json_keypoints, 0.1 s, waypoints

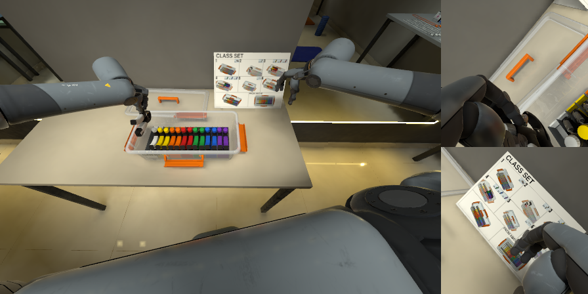R 591 -391 256, 0 0 -100, 100 7 0, 74, tips 17 1 124, 28 92 125, 6 92 125, -13 40 66. L 688 220 206, -7 23 -97, -97 22 12, 13, tips 17 -33 123, 25 -60 124, 6 -65 124, -14 -43 56. Base. Camera 120 -14 659, 55 -11 -83, -20 -98 0
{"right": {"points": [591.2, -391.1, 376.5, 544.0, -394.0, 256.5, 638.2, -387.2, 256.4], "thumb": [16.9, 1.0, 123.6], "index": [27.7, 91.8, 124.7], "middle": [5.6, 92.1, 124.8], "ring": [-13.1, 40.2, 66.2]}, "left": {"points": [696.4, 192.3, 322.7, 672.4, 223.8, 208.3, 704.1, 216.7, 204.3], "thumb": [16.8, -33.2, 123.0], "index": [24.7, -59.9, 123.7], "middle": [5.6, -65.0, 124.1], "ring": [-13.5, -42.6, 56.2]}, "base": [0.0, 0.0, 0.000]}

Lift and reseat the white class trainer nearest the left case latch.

{"right": {"points": [591.9, -391.9, 376.3, 544.6, -394.2, 256.3, 638.9, -387.3, 256.2], "thumb": [16.7, 0.7, 123.6], "index": [27.8, 92.4, 124.7], "middle": [5.6, 92.6, 124.8], "ring": [-13.4, 40.6, 65.4]}, "left": {"points": [686.8, 191.5, 300.5, 670.3, 221.1, 185.0, 690.2, 216.7, 182.8], "thumb": [20.9, -63.1, 109.9], "index": [23.7, -46.9, 118.6], "middle": [5.6, -50.3, 117.7], "ring": [-13.4, -42.5, 56.3]}}
